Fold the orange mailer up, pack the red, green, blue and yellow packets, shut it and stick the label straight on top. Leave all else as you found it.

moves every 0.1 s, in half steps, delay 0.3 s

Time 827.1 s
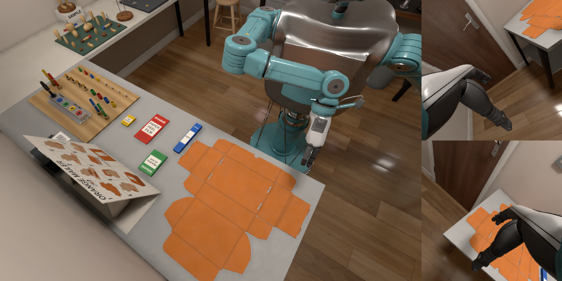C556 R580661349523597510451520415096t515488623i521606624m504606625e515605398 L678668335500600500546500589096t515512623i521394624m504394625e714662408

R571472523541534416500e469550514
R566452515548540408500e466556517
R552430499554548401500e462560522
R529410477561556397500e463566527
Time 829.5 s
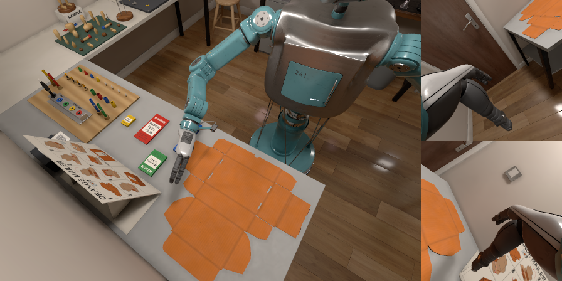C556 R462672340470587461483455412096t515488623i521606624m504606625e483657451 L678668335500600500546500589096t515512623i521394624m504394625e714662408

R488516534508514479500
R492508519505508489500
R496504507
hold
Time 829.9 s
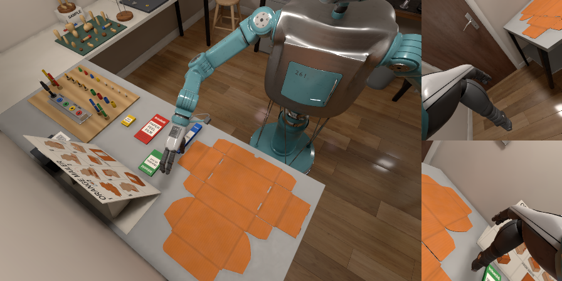C556 R458678351486595472460469414096t515488623i521606624m504606625e482657455 L678668335500600500546500589096t515512623i521394624m504394625e714662408

R500498500500500500500
hold
hold
hold
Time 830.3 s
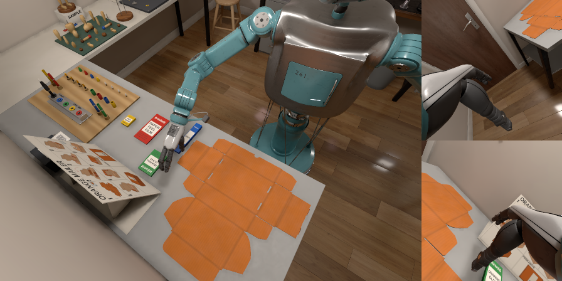C556 R457678352487596474458471414096t515488623i521606624m504606625e482657456 L678668335500600500546500589096t515512623i521394624m504394625e714662408

R499528498t500505501i500495501m500495500 L476504491498502501500
R497558495t500510501i500490501m500489500 L446506478
R494584492t500511501i500488501m500488500 L414510465495504503500
R493590490t500513500i500488500m500488500 L392512456494508505500
R495566490t500512500i500489500m500488500 L380514453494508507500
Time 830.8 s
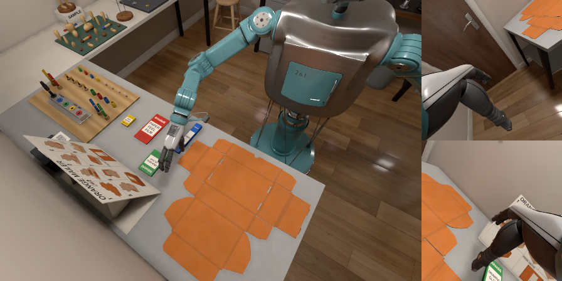C556 R457682352487596474458471414096t515490624i521603625m504604625e483659456 L675669334499600499547501589096t515512623i521394624m504394625e714662405

R497530495t500512500i500489500m500488500 L379514452492508506500
Ri500495500m500497500 L384512456492508506500
R499502502t500502500i500499500m500499500 L391512458492506506500e474466409
Rt500502500i500498500m500499500 L398512458494506507500e451496417
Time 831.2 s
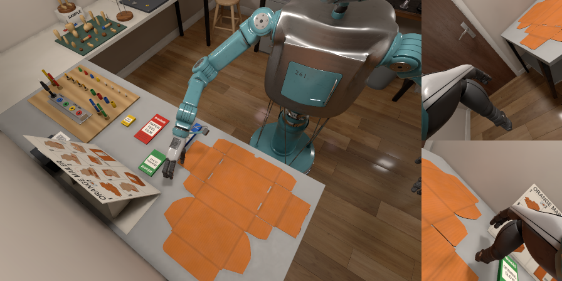C556 R456697350487596474458471414067t515506624i521587626m504588625e486663454 L652671324497600496550505586096t515512623i521394624m504394625e715655387

Rt500512499i500491499m500494499 L398512458494506507500e428532427
Rt500501500i500498500m500497500 L394512457494506507500e408554436
L386514456492508506500
L378514454492508506500
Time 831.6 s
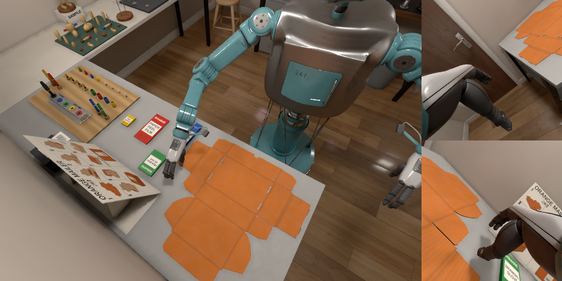C556 R456698350487596474458471414058t515511624i521583626m504585625e486663455 L629674315494599492554510583096t515512623i521394624m504394625e705653369

L377514452492508506500
L377514452492508506500
L377514452492508506500
L377514452492508506500
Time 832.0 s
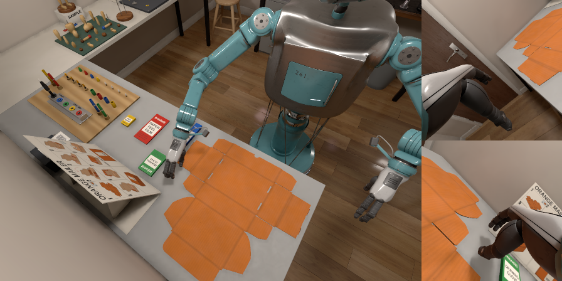C556 R456698350487596474458471414054t515512624i521581626m504582625e486663455 L605677306490599488558516580096t515512623i521394624m504394625e682663358

L377514452492508506500
L376514454492508506500
L376514454492508506500
L384522454492508506500
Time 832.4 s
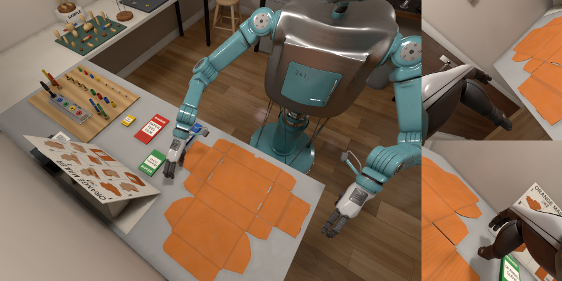C556 R456698350487596474458471414055t515512624i521582626m504582625e486663455 L579680295486598484562522576096t515512623i521394624m504394625e658665352

L402540459494506505500
L427556466495504503500
L457564477
L482556489
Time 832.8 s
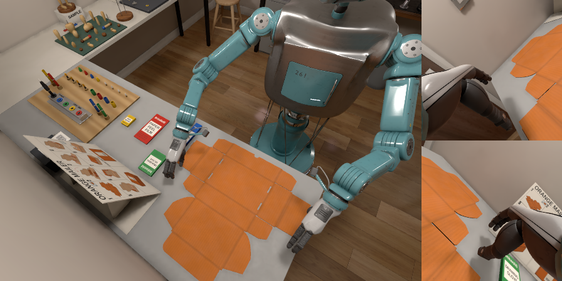C556 R456698350487596474458471414055t515512624i521582626m504582625e486663455 L554684285481596480565527571096t515512623i521394624m504394625e636660350

L495532496499500502500
hold
hold
hold
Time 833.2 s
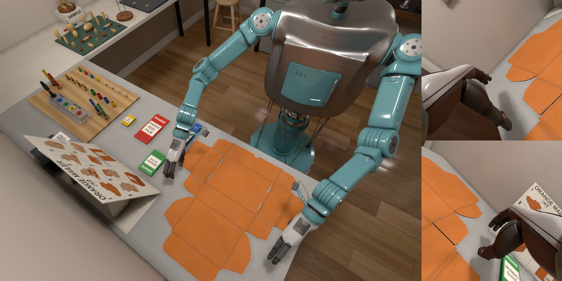C556 R456698350487596474458471414055t515512624i521582626m504582625e486663455 L546696280481596479566529570096t515512623i521394624m504394625e629659352

R498510499 L498510499
R496522499 L498520499
R496532499 L496530499
R498534499 L496534499
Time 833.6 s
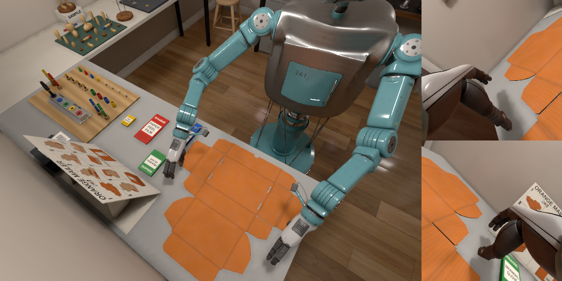C556 R456698350487596474458471414055t515512624i521582626m504582625e487663454 L546697280480596479565529570096t515512623i521394624m504394625e629659352

R500528500 L498530499
R500522500 L500522500
R501514498 L498514499
R500510500 L500510500
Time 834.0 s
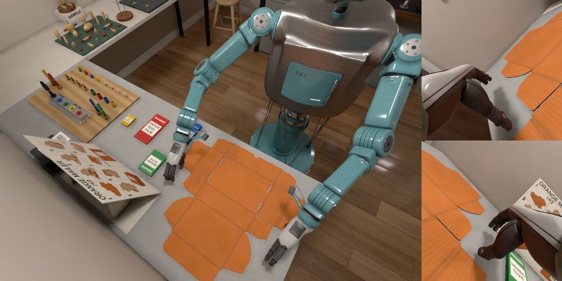C556 R455705350487596474458471414055t515512624i521582626m504582625e488665454 L546703280480596479566529570096t515512623i521394624m504394625e627659353

hold
hold
L498502499
hold
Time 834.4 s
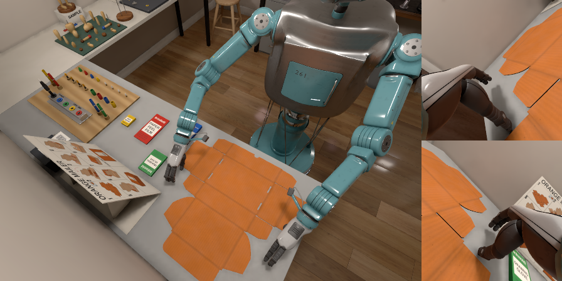C556 R455706350487596474458471414055t515512624i521582626m504582625e489666454 L546705280480596479565529570096t515512623i521394624m504394625e626659354

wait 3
Rt500499500
L498504499
hold
hold
Lt501500500
hold
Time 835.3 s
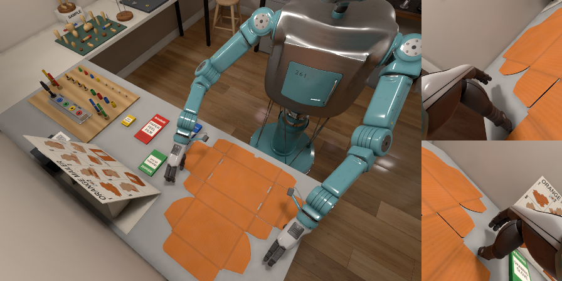C556 R455706350487596474458471414055t515512624i521582626m504582625e488666454 L545705280480596479566529570096t515512623i521394624m504394625e625659354

R502506501 L502502501
R503504503 L505500504t502500500
R511502514500502500500 L513500514
R521502529t500498501 L521500529
R531502544t500497501 L533500545
R538502555 L540500555
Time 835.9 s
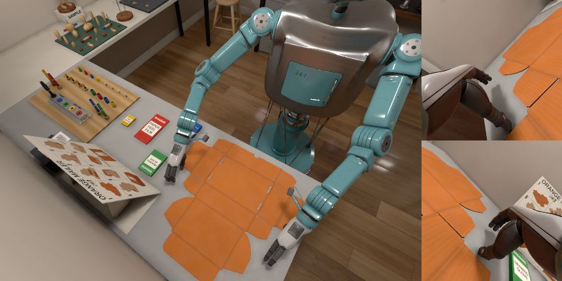C556 R455706350487596474458471414054t515513624i521582626m504582625e489666455 L546705281480596479566529570096t515512623i521394624m504394625e628661354

R543502560t500496500 L543500560e571542521
R544502563 L543500560t500501500
R544502565 L541500560t499501500
R544504563 L541500560t499500500
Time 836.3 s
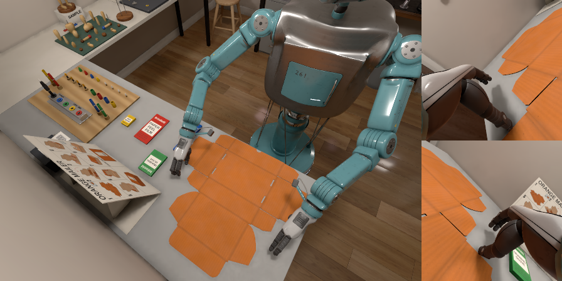C556 R462706360487596473457470414054t515513625i521582626m504582625e489668467 L553705291480596479565529570096t516512623i521394624m504394625e641671358

R540504557t501497500 L538500555
R535502550 L533502545
R528502541e501486540 L523502536
R521502529 L516502525
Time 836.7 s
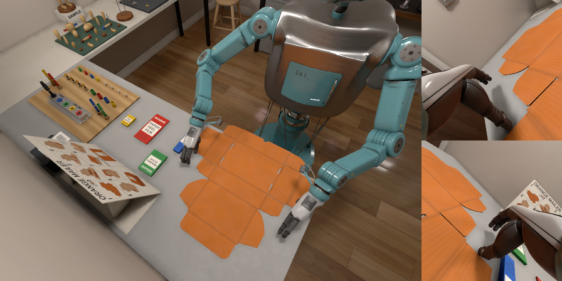C556 R471706373487595473458470414054t515512625i521582626m504582625e491668481 L562705304480596479565529570096t515512623i521394624m504394625e654677364

R513504518 L509500513
Rt500497499 L505500506
hold
hold
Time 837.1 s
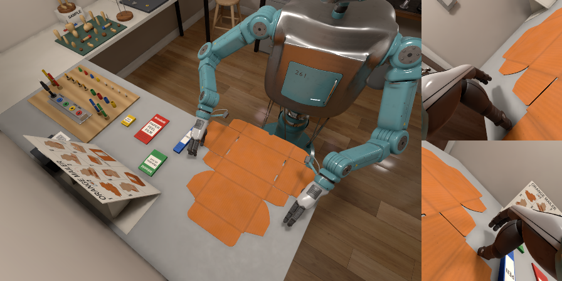C556 R477706380487596473457470414055t515512625i521582626m504582625e491666487 L567705311480596479565529570096t515511623i521394624m504394625e658679367

hold
R494484492501500496500t500505501i500494500m500494500 L497480497498504499500
R487468482498500491500t500511501i500489500m500489500 L494462500496508499500
R478468469495498476500t500512501i500488500m500488500 L497462518492520493500
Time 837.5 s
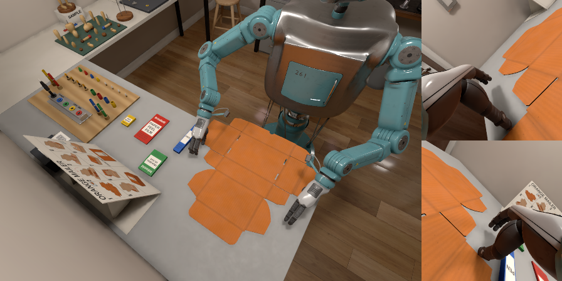C556 R477706381487596474457471414055t515511624i521582626m504582625e491666487 L567705311480596479565529570096t515512623i521394624m504394625e659679367

R474482459493498458500t500511500i500487500m500488500 L502474542486534490500
R470492454490498449500t500511500i500487500m500488500 L508484559483546487500
R470498452488498447500t500511500i500494500m500490500 L510494567481550486500
R470500452489498445500t500509500i500494500m500495500 L510498567479552486500
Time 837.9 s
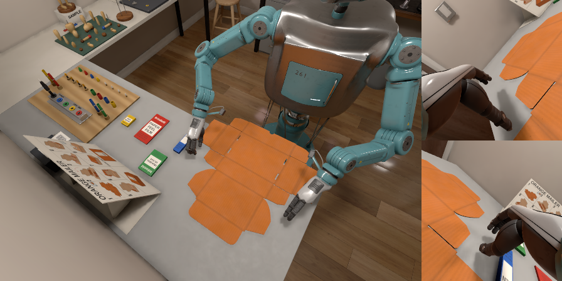C556 R474701375504596472454477415032t515522625i521569626m504570625e486661482 L567698315481595476576530557096t515512623i521394624m504394625e662676364

R472504452490498443500t500504500m500497500 L509500569479552486500
R474508453488500442500t500502499i500496499 L509500569481552486500
R479514456487500446500t499502500i500499500 L511500570481552486500
R490526464486498454500 L512498568481552486500
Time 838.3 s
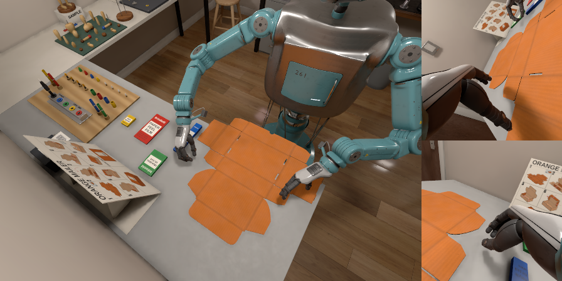C556 R469701364542584465448490415013t516533625i521560626m504561626e483660470 L569697329480593468594527521096t515512623i521394624m504394625e671672361

R501536475487498467500i500501500 L510498567479552486500
R505528489491500481500 L510498567480550484500
R502512499 L512498568482550484500
L508502573481548488500
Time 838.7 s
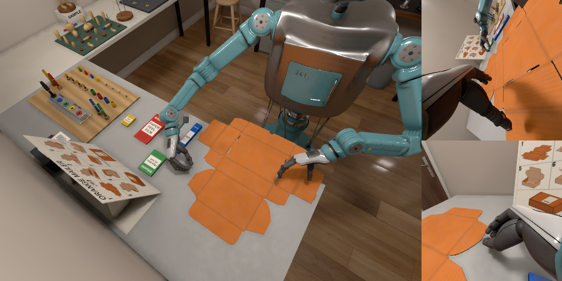C556 R468705356567561459448500415010t515534625i521559626m504560626e488666454 L571697344477590462597517480096t515512623i521394624m504394625e676666357

L504508578482540491500
L495518594485526496500
L488526607487512500500
L487526596490504505500
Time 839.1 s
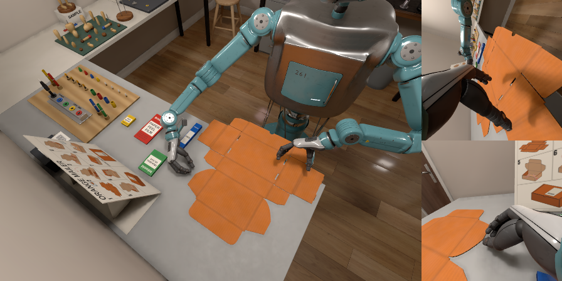C556 R468706356569559458448500415010t515535625i521559625m504560626e489666453 L572697359471586458585503447096t515512623i521394624m504394625e676663355

L490520570494500507500
L493510538
hold
L499500502
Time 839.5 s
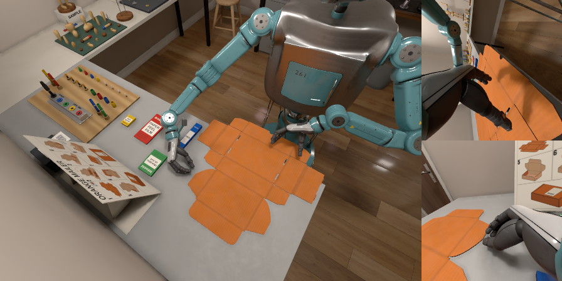C556 R468706356569559458447500415010t515535625i521559625m504560626e489666453 L570702378467582453582500443096t515512623i521394624m504394625e671673363

hold
L500502500
L501512502
L503522505
L501530504
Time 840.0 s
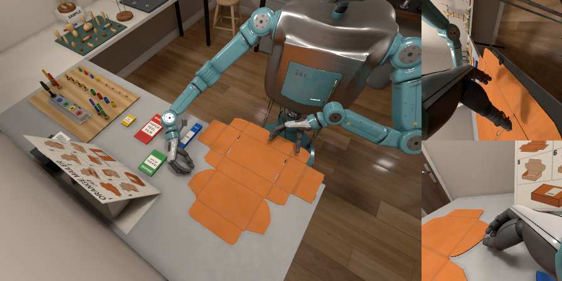C556 R468706356569559458447500415010t515535625i521559625m504560626e489666453 L569702380467582453582500443096t515512623i521394624m504394625e670675364

L499534502500498500500
R502500499 L500532500
R506502495 L500526500
R518504489497500497500 L501520498
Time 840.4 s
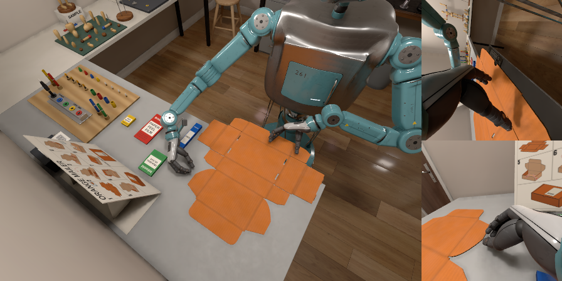C556 R468706356569559458447500415010t515535625i521559625m504560626e489666453 L570708381467582453582500443096t515512623i521394624m504394625e672676367

R531504480496500493500 L499514498
R538504478496500493500 L501506498498500499500
R538506478495500494500 L500498500
R525504484497500495500 L500484500495500503500
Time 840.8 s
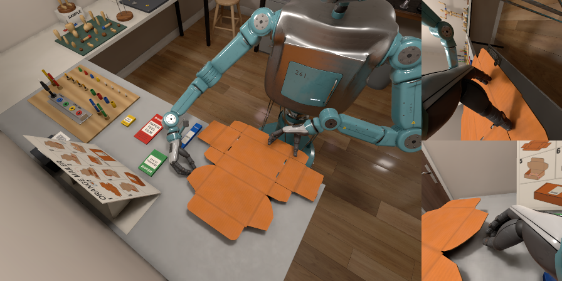C556 R472706353570556457447500415010t515535625i521559625m504560626e491668452 L570712381467582453582501443096t515512623i521394624m504394625e673677368

R510502493 L497470495490500507500
R503500497 L488466484484500512500
L478468469481500515500
L465474448477500521500
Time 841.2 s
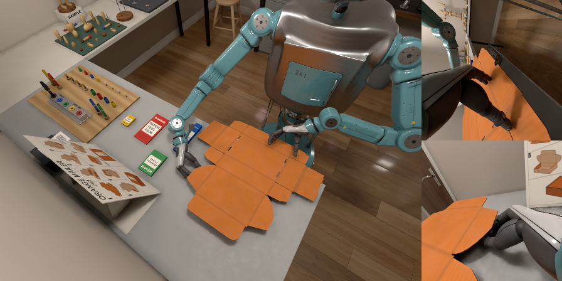C556 R477707350572553456447500415010t515535625i521559625m504560626e493670451 L569709380465579450582500443096t515512623i521394624m504394625e673677368

L456484435474498524500e493498494
L461498441474498524500
L471510458475500522500
L485522479478500517500
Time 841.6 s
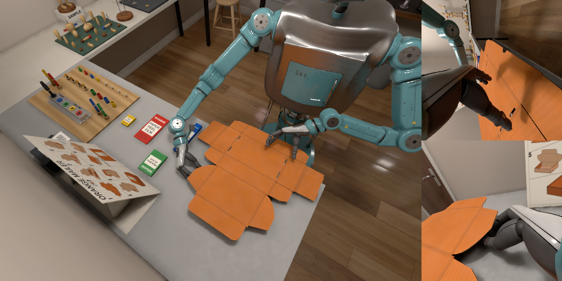C556 R477707350572553456447500415010t515535625i521559625m504560626e493670451 L562703370455564438583503444096t515512623i521394624m504394625e672676367

L495530494484498512500
L502530501
L502526501498500501500
L500520500
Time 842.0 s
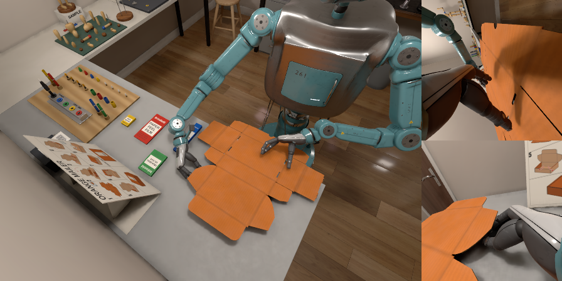C556 R477707350572553456447500415010t515535625i521559625m504559626e493670451 L558707363449548429582504444096t515512623i521394624m504394625e673680373

R500500500 L500518500t502500500
Lt504500500
Li503500500
Lt505499501i504500500
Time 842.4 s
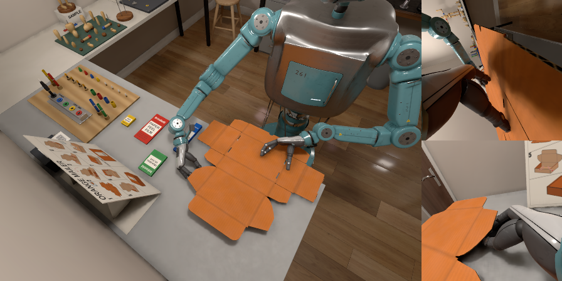C556 R477707350572553456447500415010t515535625i521559625m504559626e493670451 L558710364448546428582505443096t511513622i518394624m504394625e674682376

Lt504499501
Lt505498501i505500500
Lt509499501
Li506500501
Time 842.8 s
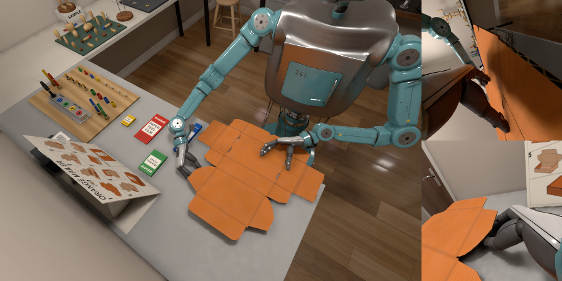C556 R477707350572553456447500415010t515535625i521559625m504559626e493670451 L558710364448546428582505443096t511513622i518394624m504394625e674682376

R498500499 Lt510498501i506501501
Lt510498501i506501501
Lt510498501i506501500
Ri500500501 Lt510498501i506501500
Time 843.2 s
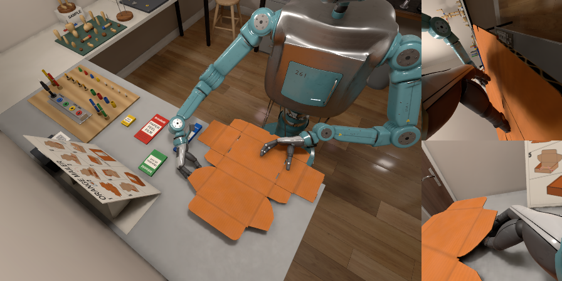C556 R477707350572553456447500415010t515535625i521559625m504559626e493670451 L558709364448546428582505443096t513513623i519394624m504394625e673682376

hold
R506500493499498498500 Lt510497501
R516498488495498494500
R531498478493498490500 Lt510496501i506498499
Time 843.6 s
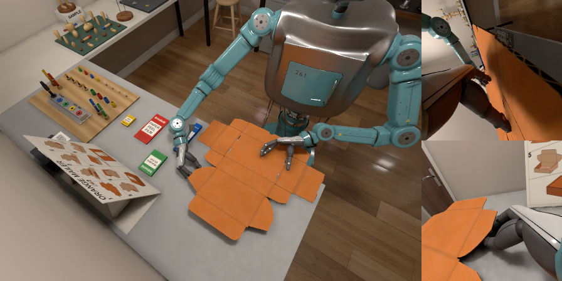C556 R477707350572553456447500415010t515535625i521560626m504559626e493670451 L558709364448546428582505443096t514514622i521396625m504394625e673682376

R546498470492498485500i501499499 Lt510495502
R554494464490496483500 Lt510494502
R552486463490494483500t501499500 Li506496499
R544474469487490486500 Lt509493502
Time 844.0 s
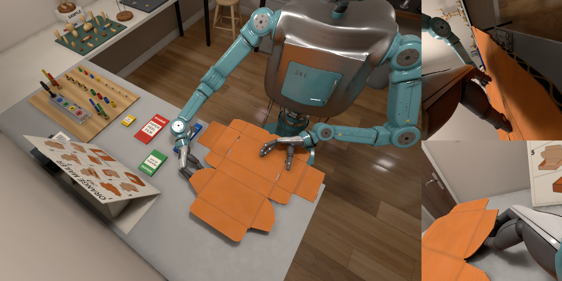C556 R483706346576546454448500414010t514535625i521559626m504559626e496672448 L558709363448545428582505444096t515515622i521397625m504394625e673682376

R532462482484484491500t503499500i499500500 Li506495498
R520460495480480498500 Lt509492502
R517468505476480505500t503499500 Li507496499
R516476511471482513500t503498500 Lt509491503
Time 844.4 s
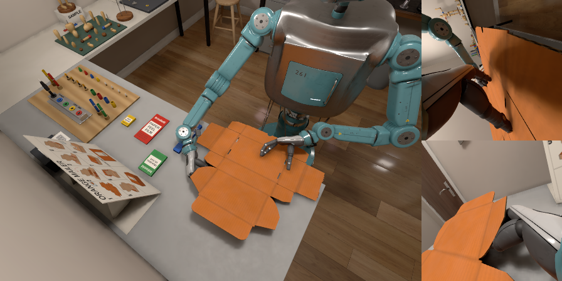C556 R492701341584533457455497411009t513535624i522559625m504559626e499672442 L558709364449545427583505444096t514515622i520395625m504394625e673682376

R514478515470484516500t503498500 Lt509490503
R514480517470484516500 Lt509490503
R516480517470484516500t503497501 Lt509490503i508497499
R516480517470482516500
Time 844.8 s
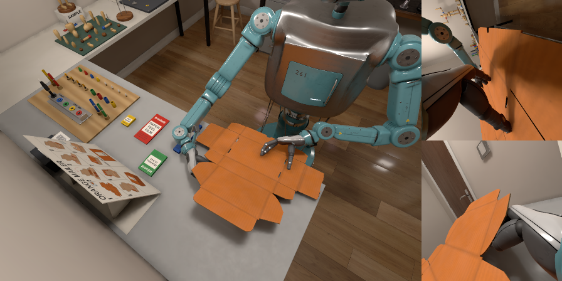C556 R494694343587532462468476408008t515536624i521559625m504559626e500672439 L558708364448545427583505444096t513514622i520394624m504394625e674682376

R515480519472482517500 Lt509490502i509498499
R517482522472482519500 Lt509489503
R521480523474480519500i501501500 Li509499500
R521480523474480519500 Lt510491502i509500500
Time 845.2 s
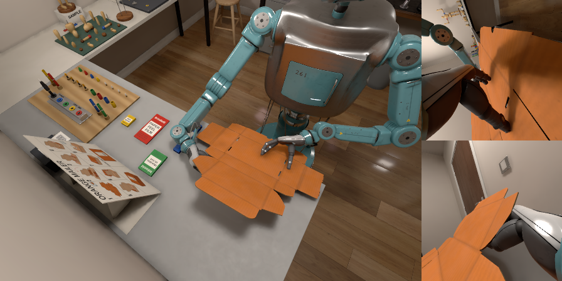C556 R497690347587534465483454413010t516534624i521559625m504559626e500671438 L558708364448545428582505444096t511513622i520393624m504394625e674682376

R521482523474480519500t500499500 Lt510492502i509501500
R521484523473482521500 Lt510493501
R522486525473484521500t500499500 Lt510496501
R524490526472486523500 Lt510497500i508505502
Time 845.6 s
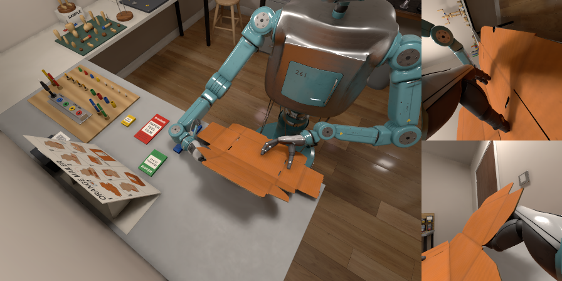C556 R501686352587540470502437423011t516534624i522560625m504559626e500671438 L559708364447545428582506443096t511511622i521392623m504394625e674682376

R526496526472490525500t501500500e500514529 Lt508497501i507508503
R528500527472492525500t501500500i500499500 Lt508496501i507509503
R527502529474494526500 Li507509503
R527502529474494526500 Li507509503
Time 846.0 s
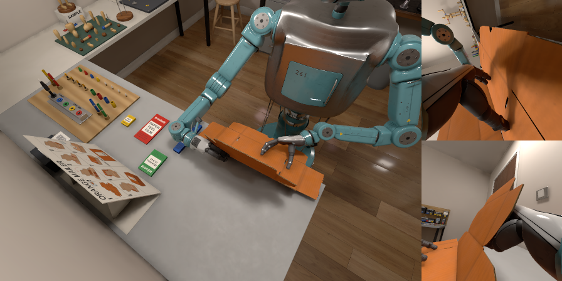C556 R505683358582548469521424438011t515533624i522560625m504559626e500673442 L558708364447545429582506443096t511511622i521393623m504394625e674681376

R529502529472494525500i499500500 Li506511503
R535512531476494526500t502502500
R546526534485496529500 Li505512503
R553538534493496531500 Lt507497501i505512503
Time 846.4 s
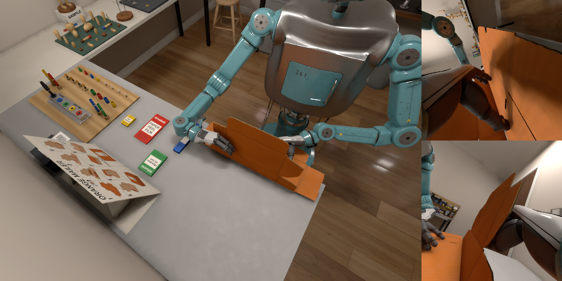C556 R511683363574555461538419456011t514533624i521559625m504559626e501677449 L558709364446546429582507443096t512511622i522395624m504394625e674681376

R553544532500498535500 Li504513503
R547546524505500535500t502501500 Li504513503
R537540517506500531500 Li504514503
R526532510506502523500t502498501 Li503514503
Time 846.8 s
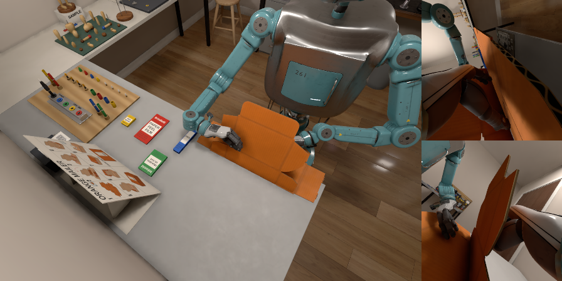C556 R520690370560569459557427462008t515536624i521559625m504559626e504681460 L557709364446546429582507442096t514510622i522396625m504394625e674682376

R517524505504502516500
R514520502504500507500t502494502
Rt503491503
Rt505489503
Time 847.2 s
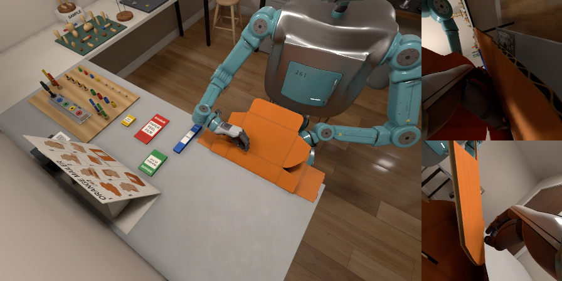C556 R525696373546580460569440460003t514541622i521559625m504559626e505681466 L557709365446546429582507442096t514510622i522400626m504394625e674682376

Rt506488504 Li503511502
Rt506487504
Rt507485504 Li502511502
Rt507484504
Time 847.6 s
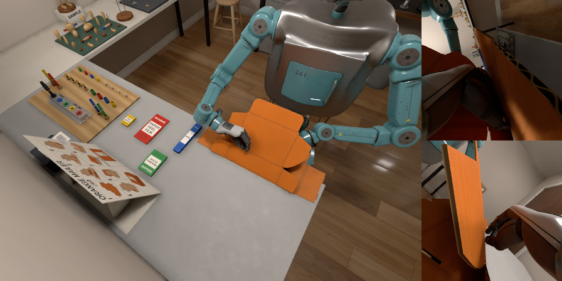C556 R526696374545580461570441459003t513541622i521559625m504559626e505681466 L557709365446546429582506443096t514509622i522399626m504394625e674682376

Rt507483504
R500514494t508483504
R493508488501498496500t508482504 L504516493
R479500479498498491500t507481504
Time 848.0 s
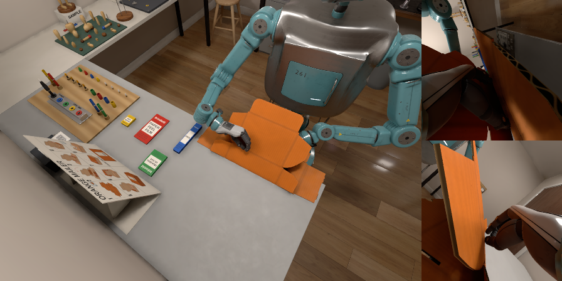C556 R526696374545580460570441460004t514540623i521559625m504559626e505681466 L558709364447546429582506443096t514509623i521401626m504394625e673682376

R459492469498500487500t504481503
R436490463498500485500t500481503
R421490464499500481500t499487501
R413490477500500485500t498496500 L504510495
